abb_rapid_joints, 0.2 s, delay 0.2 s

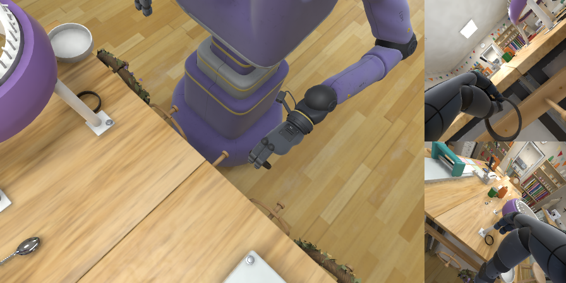R joints 106 0 -71 108 66 -115 98, 410 58 1094, 0 0 -100, 100 0 0, 83, tips 17 -11 104, 26 92 107, 7 92 107. L joints -28 29 12 131 6 -26 25, 410 359 809, 56 1 -83, -83 0 -56, 0, tips 17 -36 106, 26 -48 107, 7 -48 107. Torso joints 285. Camera 718 424 1508, -34 -23 -91, -69 72 8
T_ROB_R: MoveAbsJ [106.1,-0.1,-70.6,108.2,65.5,-115.4,97.6], vmax, fine, tool0;
T_ROB_R: g_MoveTo 82.6;
T_ROB_R: Set_thumb [16.7,-10.8,104.2];
T_ROB_R: Set_index [26.3,91.7,106.6];
T_ROB_R: Set_middle [7.2,91.7,106.6];
T_ROB_L: MoveAbsJ [-27.6,29.3,11.7,130.7,6.0,-25.9,25.4], vmax, fine, tool0;
T_ROB_L: g_MoveTo 0.0;
T_ROB_L: Set_thumb [16.9,-35.7,105.5];
T_ROB_L: Set_index [26.3,-48.1,106.6];
T_ROB_L: Set_middle [7.2,-48.1,106.6];
Set_torso [285.2];

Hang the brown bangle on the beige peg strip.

T_ROB_R: MoveAbsJ [106.1,-0.2,-70.7,108.1,65.5,-115.4,97.6], vmax, fine, tool0;
T_ROB_L: MoveAbsJ [-26.7,19.9,1.2,133.2,-3.0,-35.4,21.4], vmax, fine, tool0;
T_ROB_L: g_MoveTo 0.4;
T_ROB_L: Set_thumb [17.8,-48.0,100.5];
T_ROB_L: Set_index [26.3,-39.3,102.6];
T_ROB_L: Set_middle [7.2,-43.3,104.6];
